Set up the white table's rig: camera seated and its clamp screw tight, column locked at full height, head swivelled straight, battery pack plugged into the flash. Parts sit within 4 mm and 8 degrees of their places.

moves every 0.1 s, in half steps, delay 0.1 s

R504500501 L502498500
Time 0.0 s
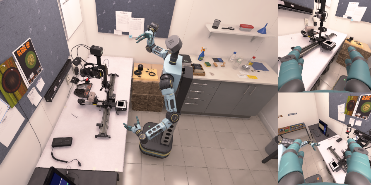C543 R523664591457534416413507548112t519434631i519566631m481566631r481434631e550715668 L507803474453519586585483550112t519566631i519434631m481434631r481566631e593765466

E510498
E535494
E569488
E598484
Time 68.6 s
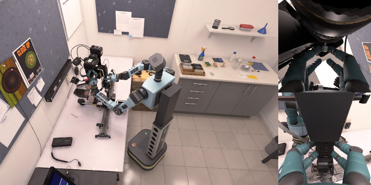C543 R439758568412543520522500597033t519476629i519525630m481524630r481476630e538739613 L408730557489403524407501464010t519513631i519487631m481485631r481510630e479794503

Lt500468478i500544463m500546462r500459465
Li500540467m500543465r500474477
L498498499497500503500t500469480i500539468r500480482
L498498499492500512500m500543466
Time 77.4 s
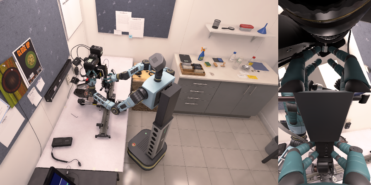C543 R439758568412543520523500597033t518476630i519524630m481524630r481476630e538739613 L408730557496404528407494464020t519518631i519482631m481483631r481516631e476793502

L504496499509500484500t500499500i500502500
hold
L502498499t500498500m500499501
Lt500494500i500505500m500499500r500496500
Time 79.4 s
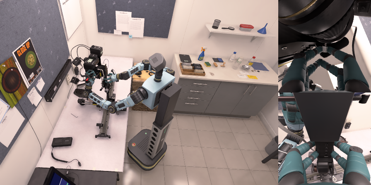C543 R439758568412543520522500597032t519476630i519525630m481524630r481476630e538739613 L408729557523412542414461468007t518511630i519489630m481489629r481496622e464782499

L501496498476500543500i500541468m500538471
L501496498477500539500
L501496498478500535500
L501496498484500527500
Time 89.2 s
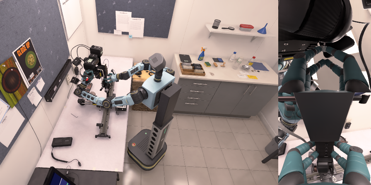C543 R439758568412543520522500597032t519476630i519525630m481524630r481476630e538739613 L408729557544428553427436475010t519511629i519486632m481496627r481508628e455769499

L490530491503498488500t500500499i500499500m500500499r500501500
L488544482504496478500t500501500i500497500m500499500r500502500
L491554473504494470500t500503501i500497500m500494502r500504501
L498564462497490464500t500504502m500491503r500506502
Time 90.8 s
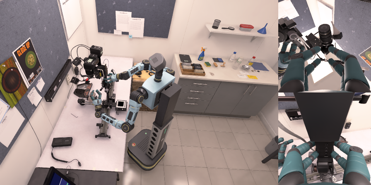C543 R439758568412543520522500597032t519476630i519525630m481524630r481476630e538739613 L420773532467443575413488452019t519517631i519482631m481482631r481517631e506797455

L582566464477478471500i500501500m500501500
L582566474475478470500
L579562490475480470500
L573558520475480470500
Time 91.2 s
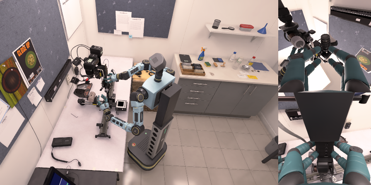C543 R439758568412543520522500597032t519476630i519525630m481524630r481476630e538739613 L433785528448462577418495442018t519517631i519483631m481483631r481517631e527792448

L570550548474482472500
L567544574472482472500
Rt499531486i501449460m501450464r501550460 L567540589472482472500
L566538592472482472500
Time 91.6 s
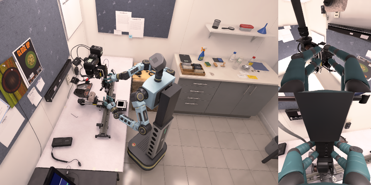C543 R439758568412543520522500597032t519476630i519525630m481524630r481476630e538739613 L444794538435483574425499434018t519517631i519483631m481483631r481517631e539790451

L564536592472484472500
L552530583476488475500
L536522572480492480500
L514514556487494488500
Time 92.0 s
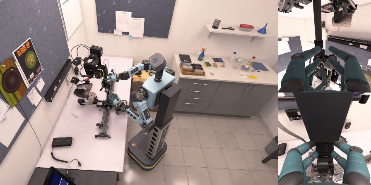C543 R439758568412543520522500597032t518476630i519524630m481524630r481476630e538739613 L452800552427503569431500427018t519517631i519483631m481483631r481517631e546792460

L494506544494498492500
L479500538
L472496534
L473496530
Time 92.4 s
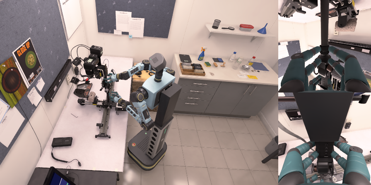C543 R439758568412543520522500597032t518476630i519524630m481524630r481476630e538739613 L450800559427507568432500427018t519517631i519483631m481483631r481517631e542797465

L475496524
L481496518
L487496511
L494498507
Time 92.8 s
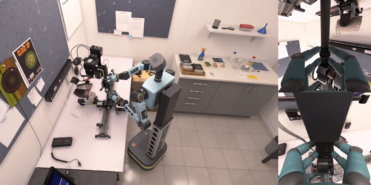C543 R439758568412543520522500597032t518476630i519524630m481524630r481476630e538739613 L446800562427507568432500427018t519517631i519483631m481483631r481517631e536800467

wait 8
L501500498
hold
hold
L502496499
R500496500 L502490499
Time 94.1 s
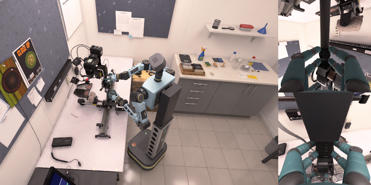C543 R439758568412543520522500597032t518476630i519524630m481524630r481476630e538739613 L445800563427507568432500427018t519517631i519483631m481483631r481517631e536800468

R500494500 L502482499
R500490500 L502478499e498502501
R501488498 L502478501e499502504
L502480501e499500504
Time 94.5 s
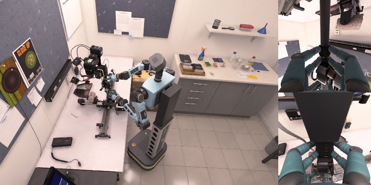C543 R438758568412543520522500597032t518476630i519524630m481524630r481476630e538739613 L446798563427508568432500427018t519517631i519483631m481483631r481517631e536800467

L502480501e496500501
R502488499 Le494500500
Lm500499500
hold
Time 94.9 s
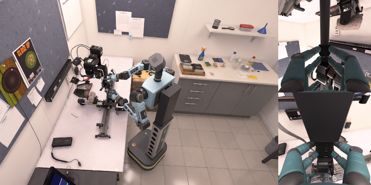C543 R438758568412544520523500597032t518476630i519524630m481524630r481476630e538739613 L445798563427509568432500427018t519517631i519483631m481483631r481517631e536800467

hold
R502484499 L504478501
R502474499e500484500 L504468501e495490505
R502458499e500468500 L504452501e493474504
R502436499t501534481i500450464r500550464e500452500 L504430501e493458504
R502420499e499440498 L504414501503500505500e487452503
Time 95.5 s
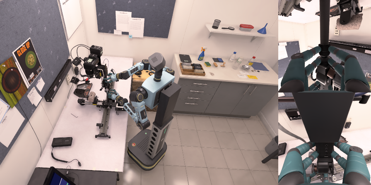C543 R438756568412544520523500597032t518476630i519524630m481525630r481476630e538735613 L445796563427510568432500427018t519517631i519483631m481482631r481517631e536796467

R502418499e499438498 L504412501m500501500e487450503
R502422501e500438500 L504416501e489450503
R502424501e500440500 L504420501e489450503
R502428501e500442500 L504422501e491450504
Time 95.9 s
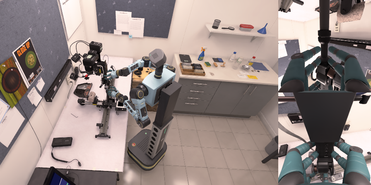C543 R438745568413544520522500597032t519476629i519525630m481525630r481476630e538725613 L445785562427510568432500427018t519517631i519483631m481483631r481517631e535787467

R502430501e500444500 L504424501e491450504
R502430501e500444500 L504424501e492450506
R502432501e500444500 L504426501e492450506
R502430501e500444500 L504424501e492450506
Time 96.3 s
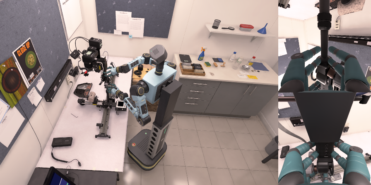C543 R438736568413544520522500597032t519476629i519525630m481525630r481476630e538717613 L445776562427510568432500427018t519517631i519483631m481482631r481517631e535778467

R502432501e500444500 L504426501e493450504
R502440499e500448500 L504434501e496450507
R502456501e500464500 L504450501e496464507
Lm500502500
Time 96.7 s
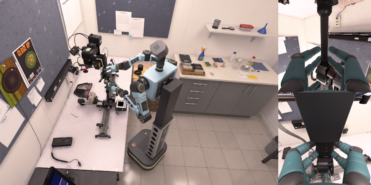C543 R438728568413544520522500597032t519476629i519525630m481525630r481476630e538709613 L445768562427510568432500427018t519517631i519483631m481482631r481517631e536769467

hold
hold
L504474501
R502480501 L504472501
L504470501
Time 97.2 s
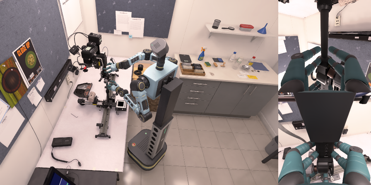C543 R438728568413544520522500597032t519476629i519525630m481525630r481476630e538708613 L445767562427510568432500427018t519517631i519483631m481483631r481517631e536769467

L504468501
R502480501 Lm500502499
hold
Lr500499499
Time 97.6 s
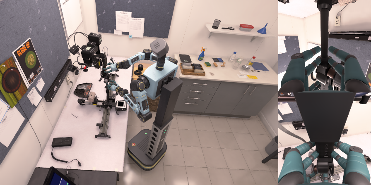C543 R438727568413544520522500597032t519476629i519525630m481525630r481476630e538708613 L445767562427510568432500427018t519517631i519483631m481483631r481517631e536769467

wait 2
R502476499 L504478501r500499500
R502470499 L504484501t500502500i500498500m500500499r500501500
L502494501
R502470499 L501506502502498501500t500505500i500495501m500496500r500505500
